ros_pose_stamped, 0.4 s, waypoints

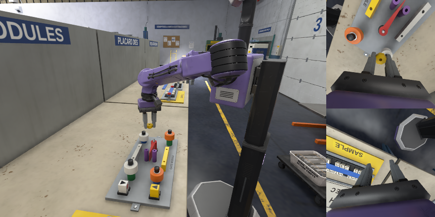R 459 -240 1032, 0 0 -100, -90 43 0, 50. L 285 462 970, 1 0 -100, 59 81 0, 29. Base. Camera -171 977 1307, 56 -75 -35, -80 -60 2
right_pose: {position: {x: 0.4590, y: -0.2400, z: 1.0321}, orientation: {x: 0.532, y: -0.847, z: -0.001, w: 0.000}}
right_gripper: {position: 0.0501}
left_pose: {position: {x: 0.2853, y: 0.4623, z: 0.9697}, orientation: {x: 0.311, y: 0.950, z: -0.001, w: 0.004}}
left_gripper: {position: 0.0286}
base: {forward: 0.0000, left: 0.0000, turn_left: 0.000}

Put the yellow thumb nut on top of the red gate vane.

right_pose: {position: {x: 0.4593, y: -0.2401, z: 1.0321}, orientation: {x: 0.532, y: -0.847, z: 0.000, w: 0.000}}
left_pose: {position: {x: 0.2313, y: 0.4976, z: 0.9574}, orientation: {x: 0.273, y: 0.962, z: -0.001, w: 0.004}}
left_gripper: {position: 0.0000}
